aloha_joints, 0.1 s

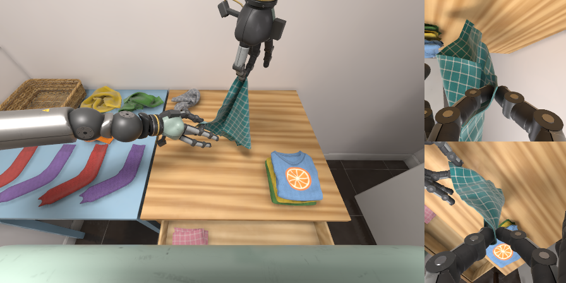R joints 148 12 -132 96 -55 51 -152, 529 -82 1186, 4 4 -100, 79 -61 1, 0, tips 0 -10 146, 23 84 143, 0 8 148, -23 78 145. L joints 92 61 -114 130 -8 -14 -17, 516 41 1007, 47 -75 -47, 87 46 16, 0, tips 0 7 145, 23 -77 145, 0 -8 149, -23 -83 143. Torso joints 729. Base. Head 0 54. Camera 127 1 1445, 58 0 -82, 0 -100 0
[1.613, 1.056, -1.982, 2.266, -0.145, -0.250, -0.304, 0.00, 0.000, 0.007, 0.145, 0.023, -0.077, 0.145, 0.000, -0.008, 0.149, -0.023, -0.083, 0.143, 2.590, 0.217, -2.304, 1.680, -0.962, 0.898, -2.657, 0.00, 0.000, -0.010, 0.146, 0.023, 0.084, 0.143, 0.000, 0.008, 0.148, -0.023, 0.078, 0.145, 0.729, 0.000, 0.000, 0.000, 0.001, 0.950]

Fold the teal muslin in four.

[1.741, 1.059, -1.956, 2.254, -0.361, -0.157, -0.188, 0.00, 0.000, -0.003, 0.141, 0.023, -0.077, 0.145, 0.000, 0.012, 0.140, -0.023, -0.088, 0.140, 2.587, 0.242, -2.304, 1.699, -0.945, 0.879, -2.674, 0.00, 0.000, 0.003, 0.140, 0.023, 0.089, 0.139, 0.000, -0.010, 0.139, -0.023, 0.078, 0.145, 0.729, 0.000, 0.000, 0.000, 0.003, 0.950]
